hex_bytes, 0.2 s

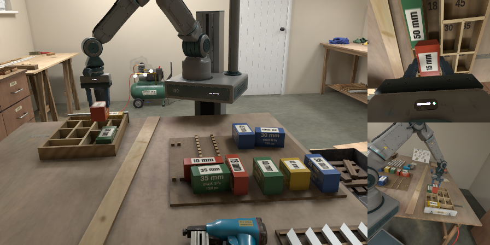R -347 332 1173, 0 100 0, -100 0 -5, 54. Base. Camera 485, -1 34 94, 100 3 0

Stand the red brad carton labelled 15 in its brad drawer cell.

6FCA2B806800800800995800800800
